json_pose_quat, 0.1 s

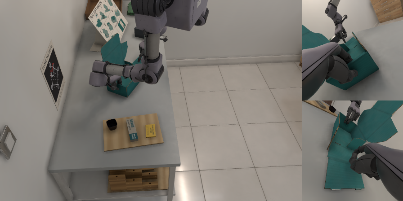R 318 -272 34, 9 18 -98, 42 88 21, 0, tips 33 78 94, 26 110 121, 5 40 64, -11 38 59, -27 37 54. L 325 76 59, 0 -21 -98, 5 98 -21, 3, tips 15 -38 123, 21 -55 126, 5 -55 125, -12 -43 55, -28 -40 51. Base. Camera -337 1004 1110, 30 -62 -72, -91 -42 -2
{"right": {"position": [0.318, -0.272, 0.034], "rotation": [0.026, 0.221, 0.970, 0.100], "gripper": 0.000, "thumb": [0.033, 0.078, 0.094], "index": [0.026, 0.110, 0.121], "middle": [0.005, 0.040, 0.064], "ring": [-0.011, 0.038, 0.059], "little": [-0.027, 0.037, 0.054]}, "left": {"position": [0.325, 0.076, 0.059], "rotation": [0.001, 0.027, 0.994, -0.107], "gripper": 0.003, "thumb": [0.015, -0.038, 0.123], "index": [0.021, -0.055, 0.126], "middle": [0.005, -0.055, 0.125], "ring": [-0.012, -0.043, 0.055], "little": [-0.028, -0.040, 0.051]}, "base": [0.000, 0.000, 0.000]}

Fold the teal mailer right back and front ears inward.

{"right": {"position": [0.274, -0.285, 0.027], "rotation": [0.023, 0.204, 0.973, 0.101], "thumb": [0.033, 0.077, 0.095], "index": [0.027, 0.111, 0.121], "middle": [0.005, 0.041, 0.064]}, "left": {"position": [0.321, 0.077, 0.053], "rotation": [-0.003, 0.027, 0.994, -0.106], "gripper": 0.000, "thumb": [0.021, -0.074, 0.102], "index": [0.019, -0.032, 0.115], "middle": [0.005, -0.035, 0.113], "ring": [-0.012, -0.042, 0.056], "little": [-0.027, -0.040, 0.051]}}
